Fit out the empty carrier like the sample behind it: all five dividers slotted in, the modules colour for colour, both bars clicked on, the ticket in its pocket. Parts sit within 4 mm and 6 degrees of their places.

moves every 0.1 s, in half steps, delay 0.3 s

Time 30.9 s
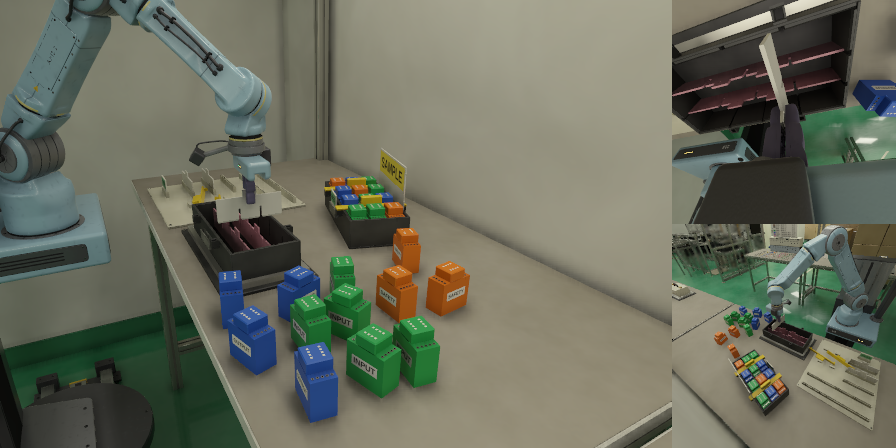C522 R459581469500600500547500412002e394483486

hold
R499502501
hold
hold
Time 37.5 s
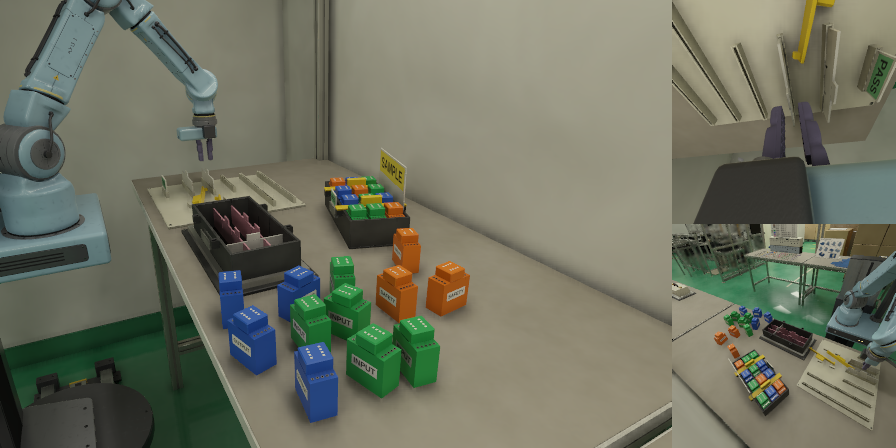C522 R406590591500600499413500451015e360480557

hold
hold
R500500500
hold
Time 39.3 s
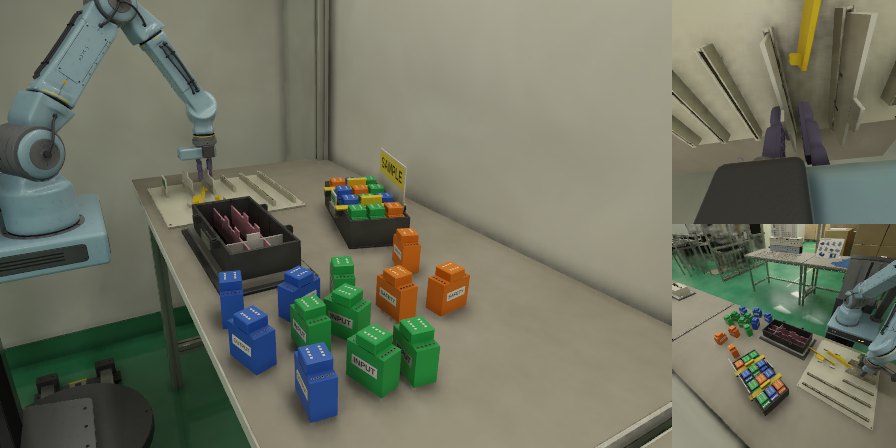C522 R405603591500600500412500452015e364486564

hold
hold
hold
hold
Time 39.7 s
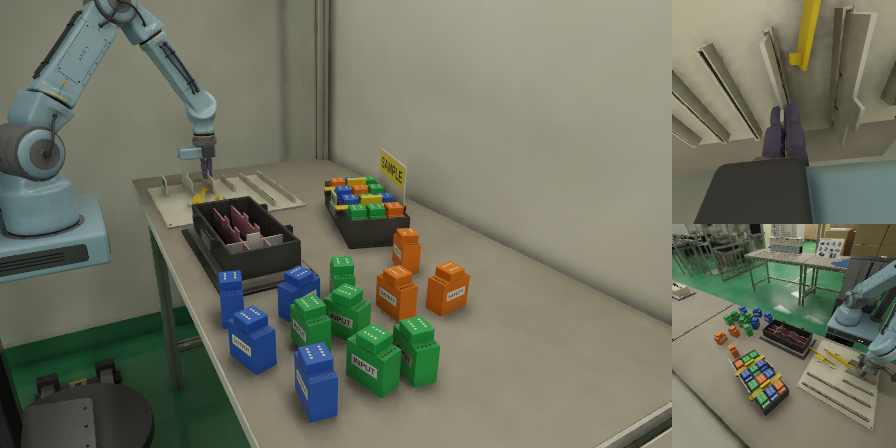C522 R405603591500600500412500452002e364486564

hold
R500482500
R500462500
R500442500
R501430499
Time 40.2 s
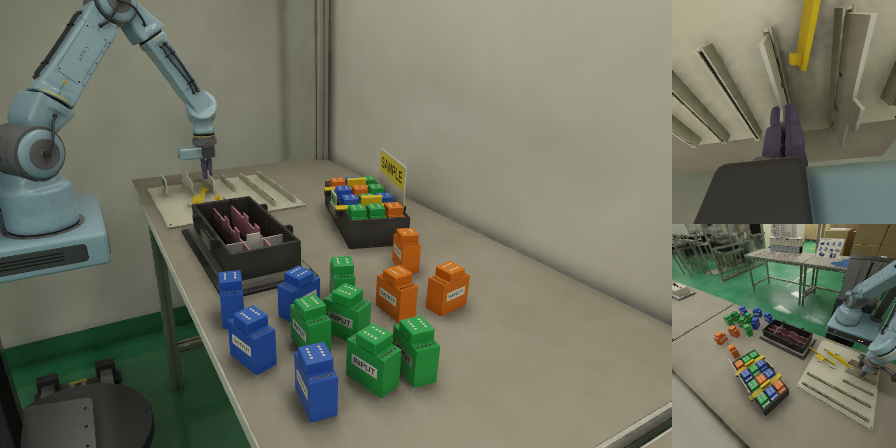C522 R405602591500600500412500452002e363486563

R507418484500494500500
R513418467500486500500
R523442443500476500500
R531478427499468501500
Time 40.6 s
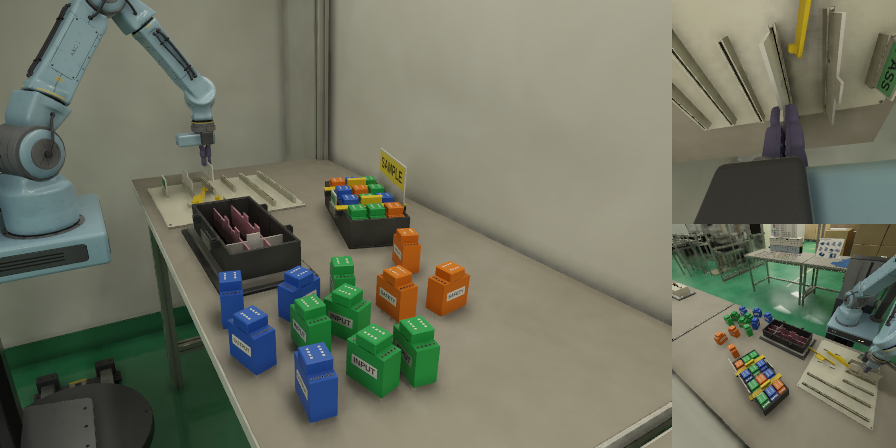C522 R405589591500600500413500451002e358478555

R538496417499464501500
R537500412500464500500
R536500411500464500500
R536500414499466499500
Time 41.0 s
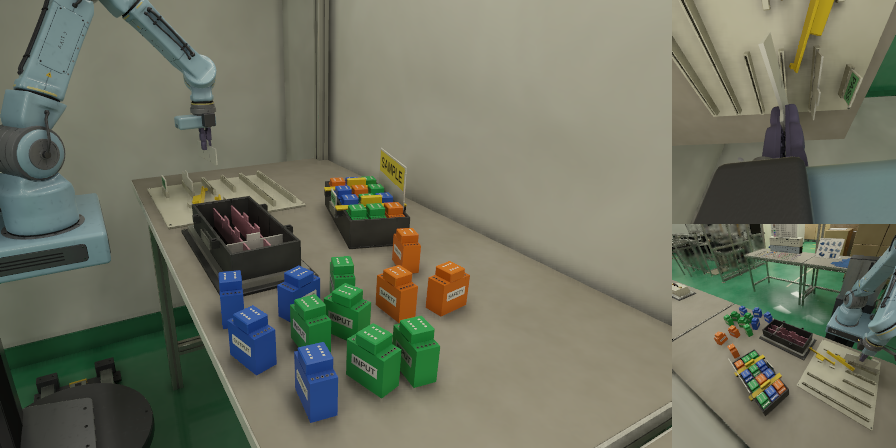C522 R411579578500600500424500435002e361473543

R537500415499464499500
R537500415500464500500
R536500414499464501500
R537500415500464500500
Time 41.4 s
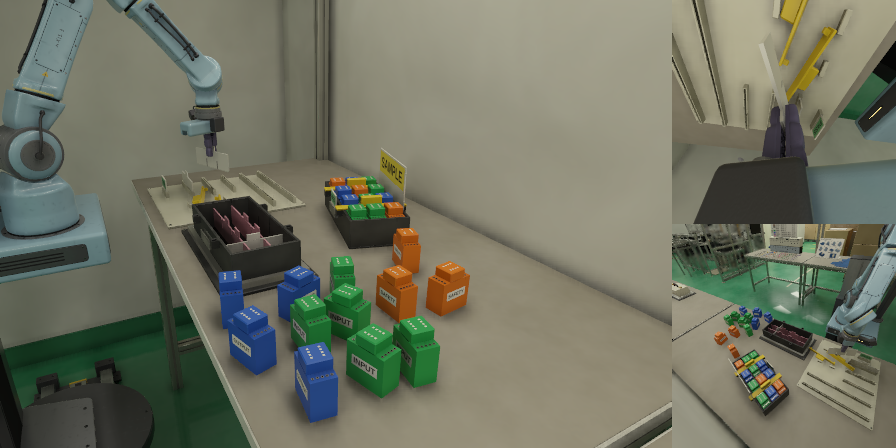C522 R419579558500600500445500416002e366471533

R537500415499464499500
R537500412499464499500
R536500414500464500500
R534500415500464500500
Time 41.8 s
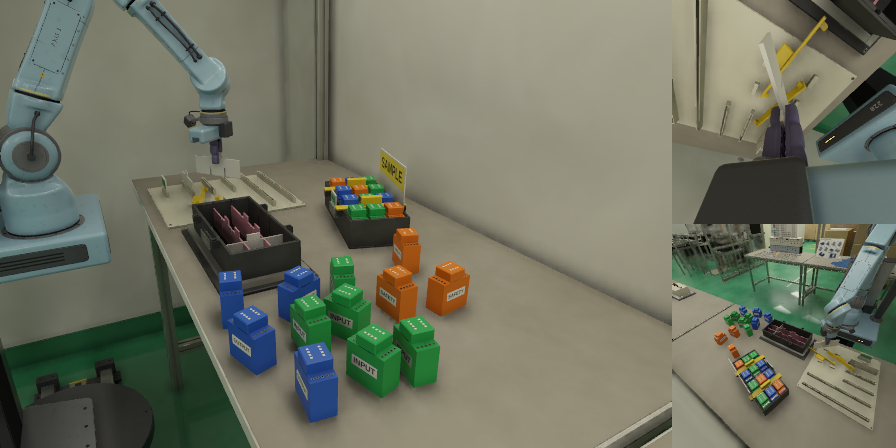C522 R428579539500600501470500405002e371470524

R536500414500464500500
R537498412500464500500
R537500412499464499500
R537500412499464499500
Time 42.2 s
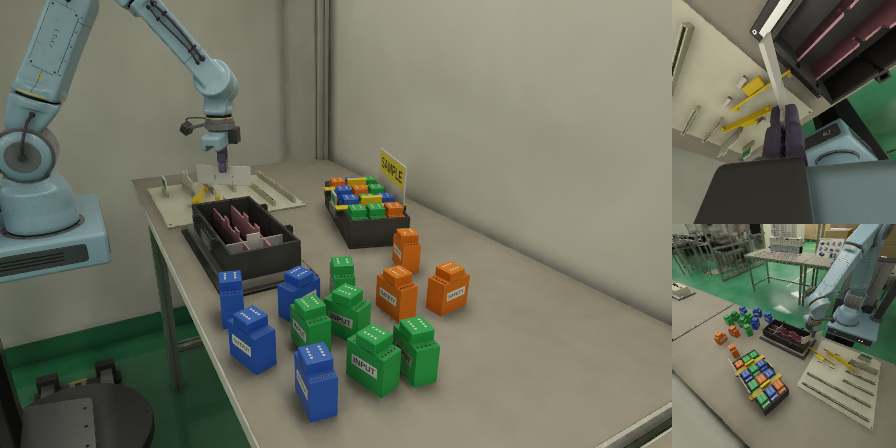C522 R436579520500600501498501400002e377471515

R537500415500464500500
R537500415500464500500
R530504425500468500500
R524508436499474499500
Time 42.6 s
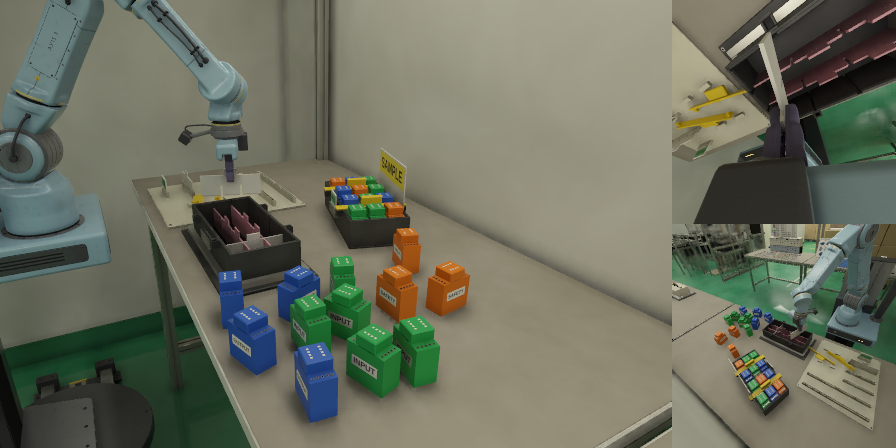C522 R444579501500600500525500403002e384474506

R517518460499484499500
R509526483500492500500
R503522494
R501510499
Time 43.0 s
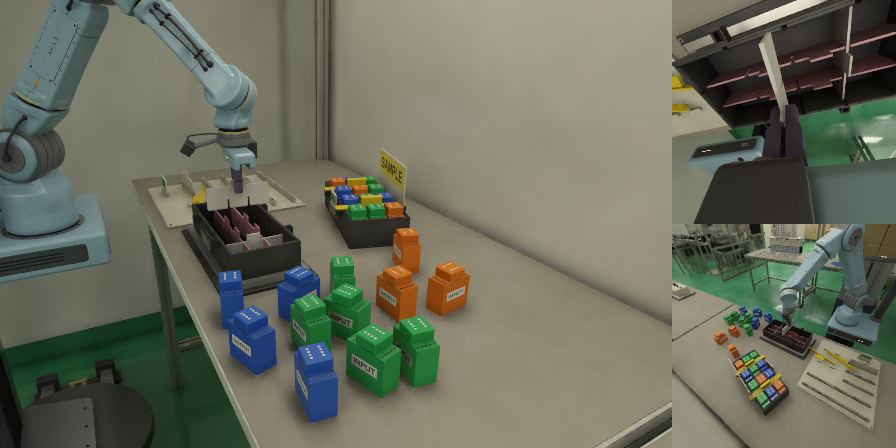C522 R451580486500600500546500411002e389477498

R499504501
hold
R500500500
hold
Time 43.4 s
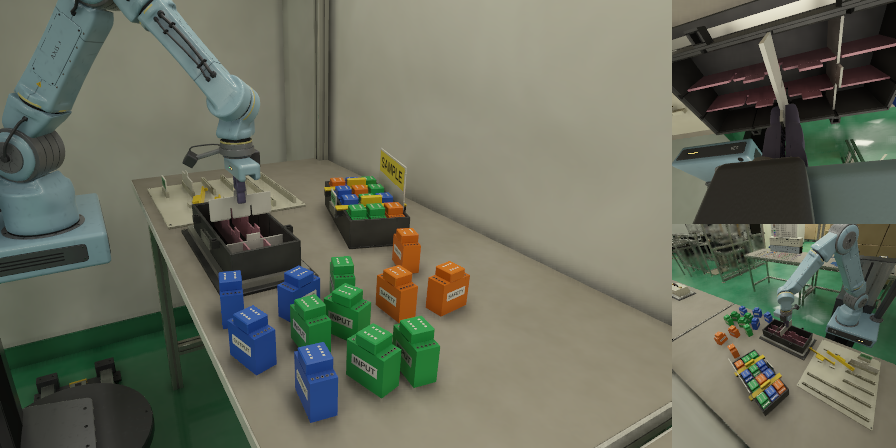C522 R451584484500600500548500412002e391479498

hold
R500504500
R501508499
R501510499
R500510500
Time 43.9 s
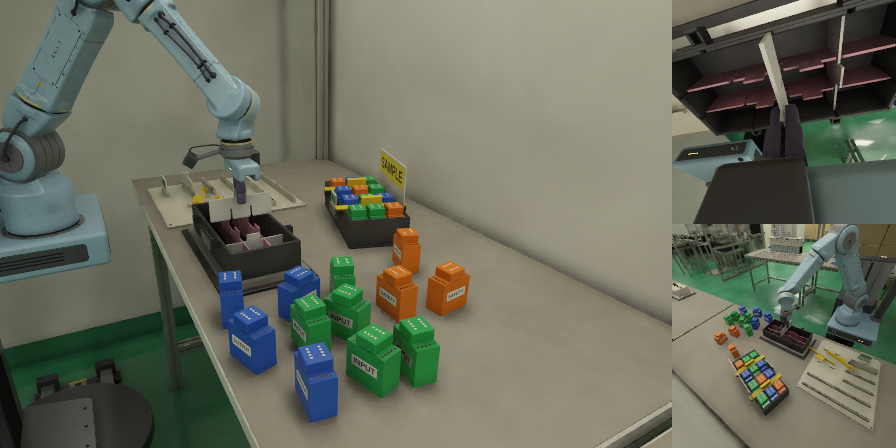C522 R451584484500600500548500412002e391479498

R500510500
R500510500
hold
hold
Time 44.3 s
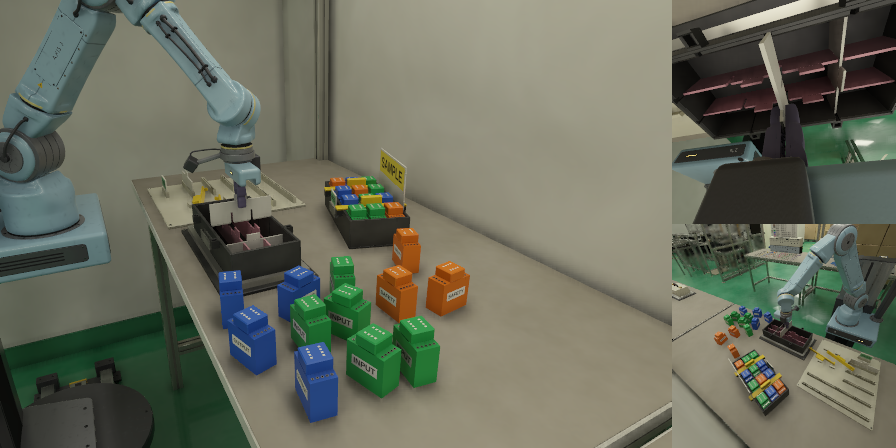C522 R451586484500600500548500412002e393480497

hold
R501518499
R501536499
R500548500
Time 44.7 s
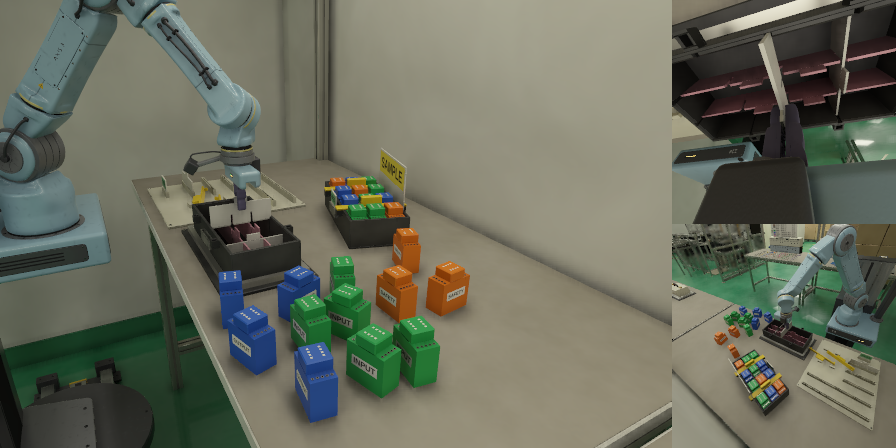C522 R451587484500600501548501412002e393480497

R500546500
R500544500
R500534500
R500522500
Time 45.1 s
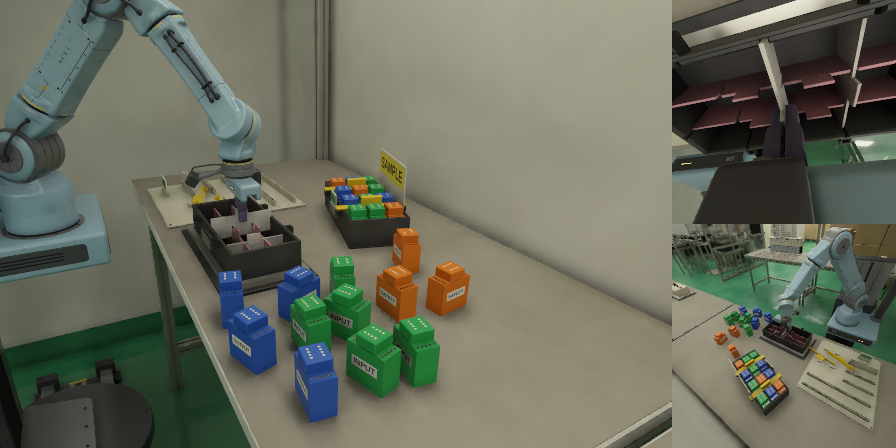C522 R451597484500600500548501412002e398484496

R500510500
hold
hold
R500502500500500500510
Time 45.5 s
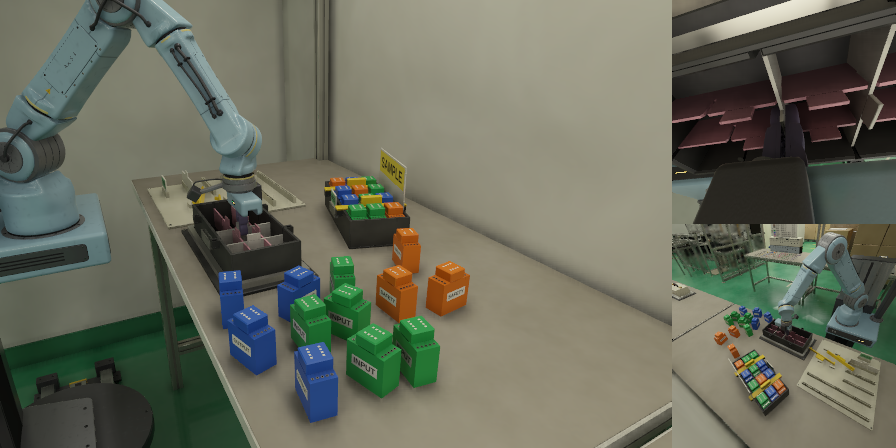C522 R451602484500600500548500412002e401487496

R500502500500500500506
hold
hold
hold
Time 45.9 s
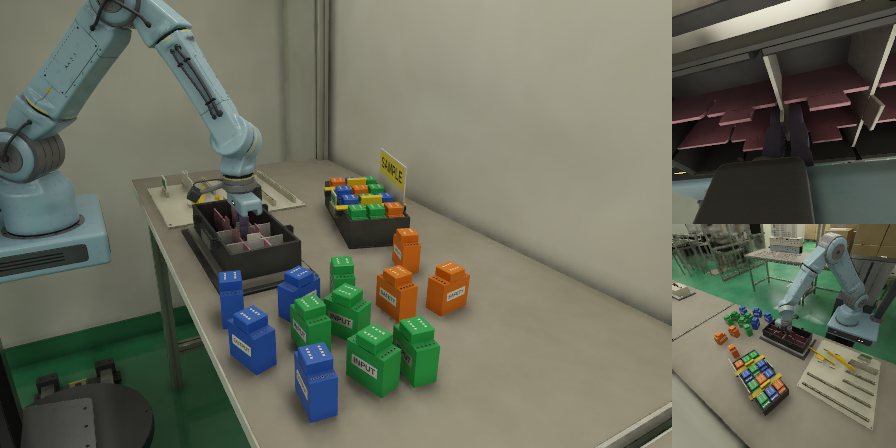C522 R451602484500600500548500412016e401487496

hold
hold
hold
hold
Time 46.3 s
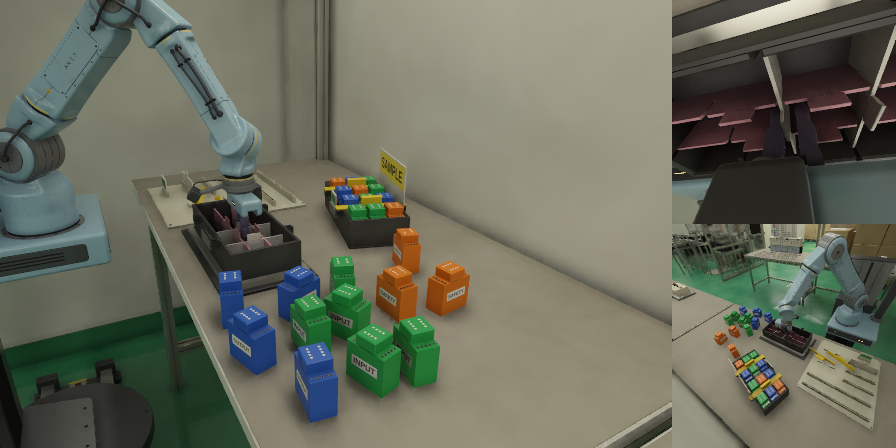C522 R451602484500600500548500412012e401487496

R500484500
R500466503
R499448501
R497438503500500500503
R489450520500508500500
R477468540500518500500
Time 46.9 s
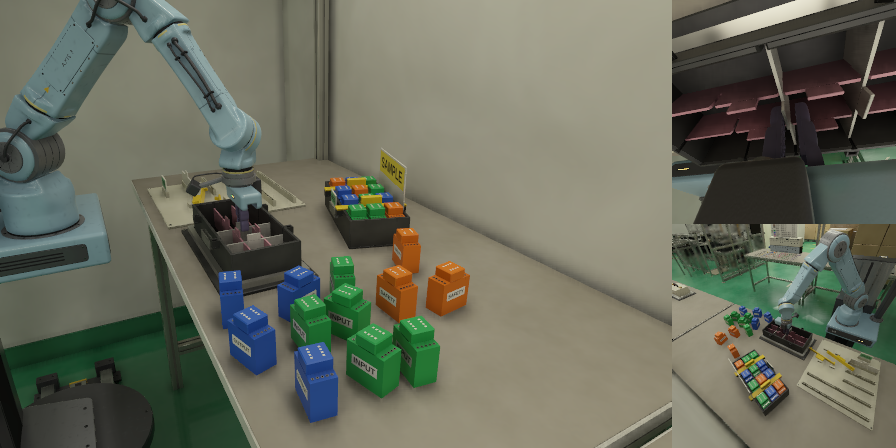C522 R451595485500600500548500412012e397484497

R467484558500526500500
R462494569500530500500
R456500578501534501500
R455502579501536501500
